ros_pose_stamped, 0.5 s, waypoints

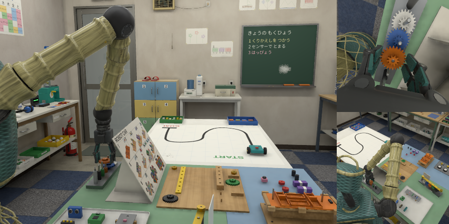R 563 -57 828, 0 0 -100, 71 -71 0, 61. Base. Camera -64 -1298 1309, 63 76 -18, 77 -64 -1
pose: {position: {x: 0.5627, y: -0.0571, z: 0.8283}, orientation: {x: -0.924, y: -0.381, z: 0.000, w: 0.001}}
gripper: {position: 0.0609}
base: {forward: 0.0000, left: 0.0000, turn_left: 0.000}

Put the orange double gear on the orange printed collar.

pose: {position: {x: 0.5621, y: -0.0576, z: 0.8152}, orientation: {x: -0.924, y: -0.381, z: 0.000, w: 0.001}}
gripper: {position: 0.0511}
base: {forward: 0.0001, left: 0.0001, turn_left: 0.000}
